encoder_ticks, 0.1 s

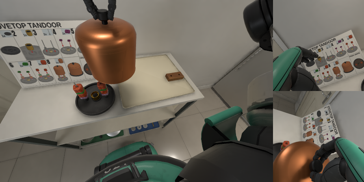R joints 119 44 -73 103 105 -80 12, 464 -54 364, -1 0 -100, 60 80 -1, 23, tips 15 26 124, 24 65 126, 6 64 125, -10 42 56, -22 42 51. L joints 105 104 -53 139 96 -65 45, 397 271 365, 34 -25 -91, -94 0 -35, 96, tips 15 12 123, 21 -106 124, 4 -106 125, -13 -107 122, -28 -104 102. Torso joints 208. Base. Camera 148 -28 445, 53 -24 -81, -34 -94 6
3403,2544,1221,3218,3237,1140,2190,23,15,26,124,24,65,126,6,64,125,-10,42,56,-22,42,51,3244,3229,1449,3628,3140,1308,2560,96,15,12,123,21,-106,124,4,-106,125,-13,-107,122,-28,-104,102,208,0,0,2048

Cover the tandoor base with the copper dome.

3411,2445,1195,3177,3199,1172,2242,9,17,52,115,22,50,121,6,54,120,-10,42,56,-22,42,51,3245,3229,1450,3627,3142,1308,2558,96,15,12,123,21,-106,124,4,-106,125,-13,-107,122,-28,-104,102,207,0,0,2048
